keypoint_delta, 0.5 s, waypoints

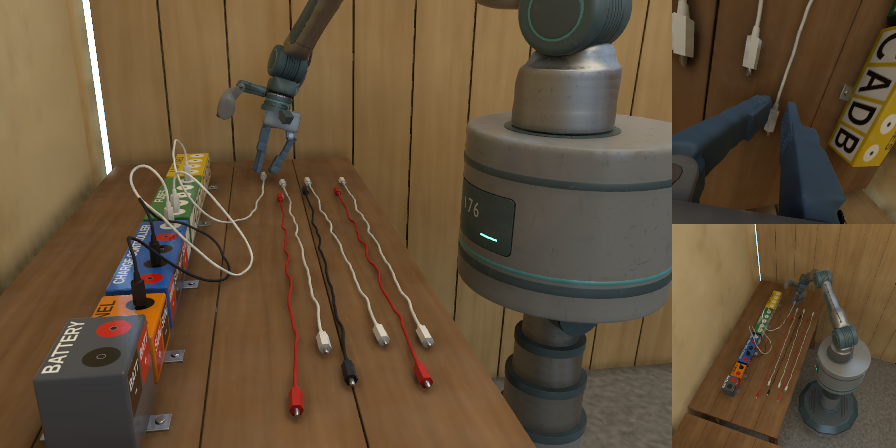R -179 350 1370, -27 94 -20, -94 -30 -14, 17. Base. Camera 1160, 0 34 94, 100 0 0

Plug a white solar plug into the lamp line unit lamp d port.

R504522500485495497514504501
